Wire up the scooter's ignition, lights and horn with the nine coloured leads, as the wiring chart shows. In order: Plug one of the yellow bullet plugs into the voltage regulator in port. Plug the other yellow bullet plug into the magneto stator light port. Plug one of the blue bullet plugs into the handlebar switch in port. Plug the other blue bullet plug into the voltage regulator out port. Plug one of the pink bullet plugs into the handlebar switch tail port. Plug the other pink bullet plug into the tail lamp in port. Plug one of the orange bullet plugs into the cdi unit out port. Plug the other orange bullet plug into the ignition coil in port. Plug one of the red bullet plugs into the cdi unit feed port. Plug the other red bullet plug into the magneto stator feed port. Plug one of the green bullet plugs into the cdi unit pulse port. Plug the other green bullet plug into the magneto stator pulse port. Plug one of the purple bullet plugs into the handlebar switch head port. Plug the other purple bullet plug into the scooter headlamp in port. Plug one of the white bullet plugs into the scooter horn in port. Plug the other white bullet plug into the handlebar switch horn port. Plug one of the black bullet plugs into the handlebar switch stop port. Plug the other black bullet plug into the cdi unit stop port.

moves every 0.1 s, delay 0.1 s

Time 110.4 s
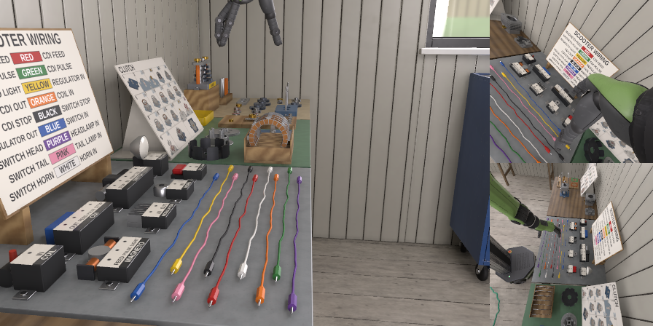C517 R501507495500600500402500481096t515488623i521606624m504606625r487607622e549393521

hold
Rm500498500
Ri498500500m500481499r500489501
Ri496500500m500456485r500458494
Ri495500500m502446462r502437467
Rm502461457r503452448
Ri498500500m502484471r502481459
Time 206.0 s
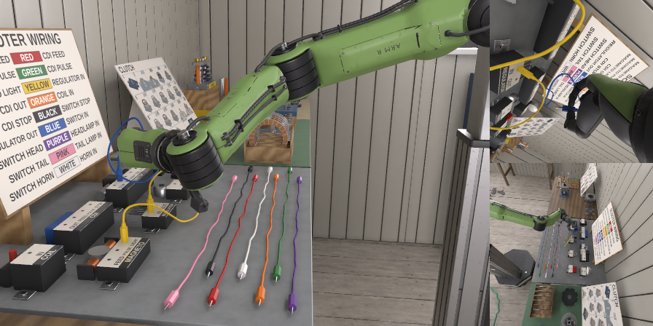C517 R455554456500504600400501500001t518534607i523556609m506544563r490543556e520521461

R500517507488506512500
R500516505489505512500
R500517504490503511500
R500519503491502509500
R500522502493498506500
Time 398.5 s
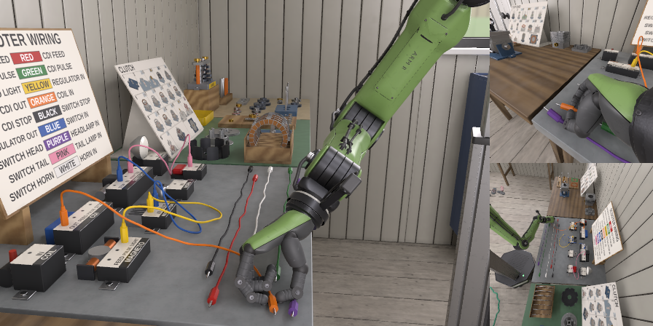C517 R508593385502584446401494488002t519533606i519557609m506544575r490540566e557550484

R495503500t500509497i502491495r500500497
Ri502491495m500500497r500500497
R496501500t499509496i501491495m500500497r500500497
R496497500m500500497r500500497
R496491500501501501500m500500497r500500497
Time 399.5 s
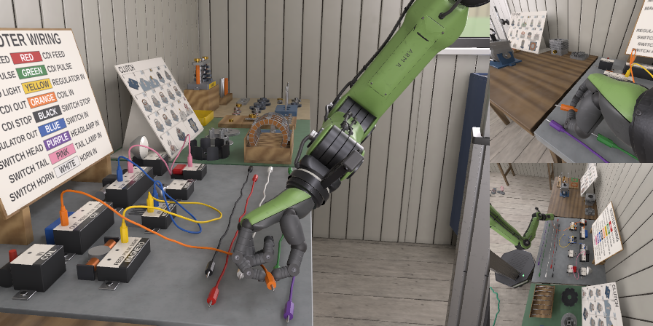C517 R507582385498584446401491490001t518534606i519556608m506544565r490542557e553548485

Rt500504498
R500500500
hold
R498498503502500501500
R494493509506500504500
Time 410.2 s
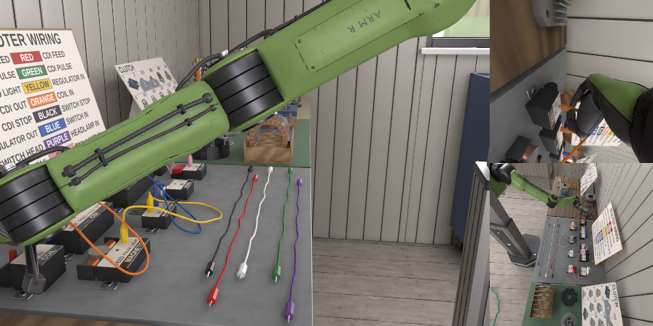C517 R421574402505552585400499506001t517535606i519556608m506545562r490543556e499521399

Rt500498500i499502500
Rt500496501i499503499
Rt500495501i499504499
Rt500497500i500505500m500500501r500499501
Rt500501499i500503500m500499506r500498505
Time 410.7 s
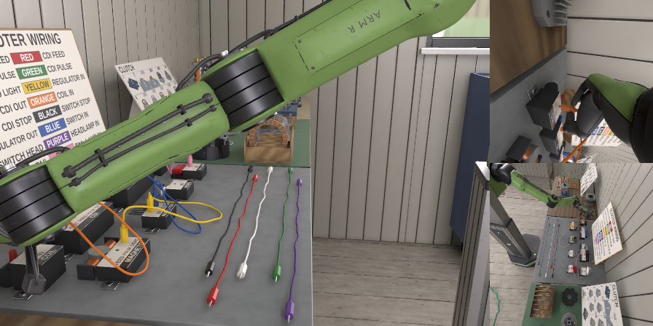C517 R421574402505552585400499506008t517529607i518561608m506545563r490543556e499521399

Rm500498507
Rt500501500m500499507r500499505
Rm500500506r500499505
Rr500499505
hold
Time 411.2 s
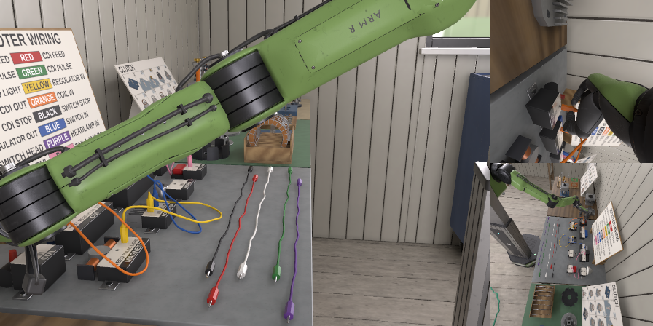C517 R421574402505552586400499506007t517531606i518563608m506543573r490540564e499521399

R501500501
R500501502
R500503502
hold
hold
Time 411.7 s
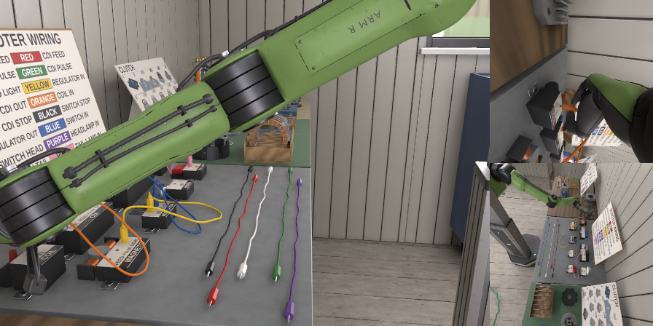C517 R421575402505552585400499506008t517531606i518563608m506543574r490540566e499521399

Rt500504500i500496500
Rt500505500i500495500
Ri500495500
Rt500498500i500495500
Ri500499500
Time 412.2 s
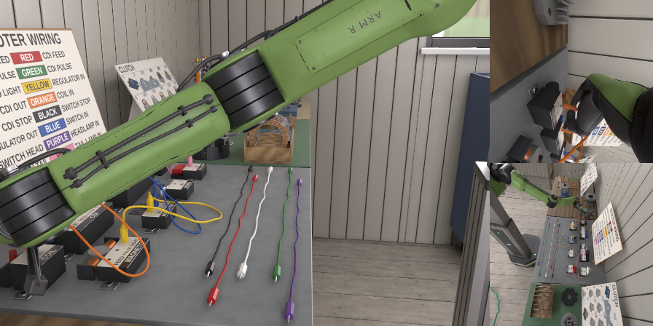C517 R421575402505552585400499506002t517534607i518559608m506543574r490540566e499521399

Rt501506497i501493496m500500499r500500499
Rt502515492i503487491m500500497r500500497
Rt503520489i504483488m500500497
R500500500m500500497r500500497
R501502500500499500500i503484490m500500497r500500497
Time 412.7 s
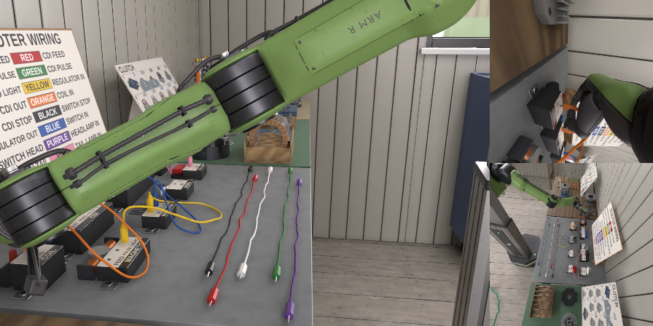C517 R421575403505552585400499506000t518535605i519556607m506543571r490540563e499521399

R501504500500498500500m500500497
R502507500500498500500i503483489m500500497r500501497
R502509501500498499500
R502511501500497499500i503482489m500500497r500501497
R502513501500496499500
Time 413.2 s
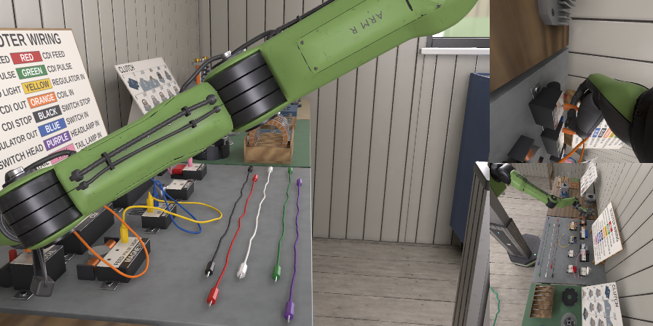C517 R421576403502552586400499503000t517536605i519557607m506543566r490541559e499522400

R503514501500495499500
R502511501500496499500m500501498r500501499
hold
hold
R501504500500503499500
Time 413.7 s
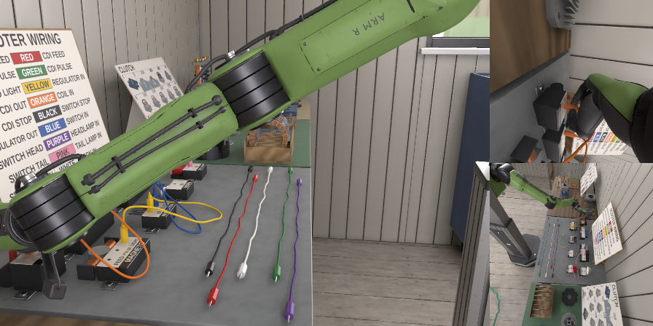C517 R421578403497552586400499498000t516536604i519557607m506544563r490542556e500522402

R500498500500505499500
R500497500501505499500
Rt502514493i502486492m500501500r500501499
R501498500t500505498i501495498m500501500r500501500
Rt499499500i499501500m500499500r500499500
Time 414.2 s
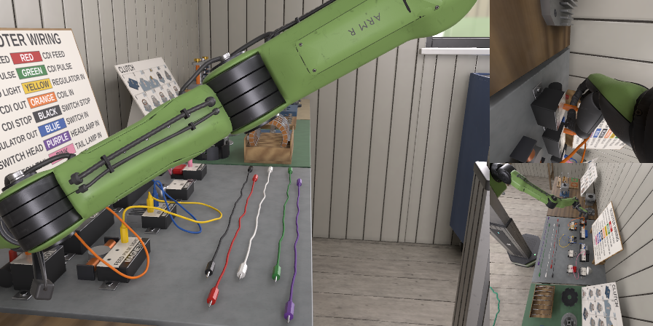C517 R421577402503552586400499504000t517535606i520556608m506545563r490543556e500522400

Rt499498499i498502499m500499500r500499501
Rt499497500i499503499
Rt500496500i500503499
Rt500497500
Rt501500500i499503500m500500503r500499502
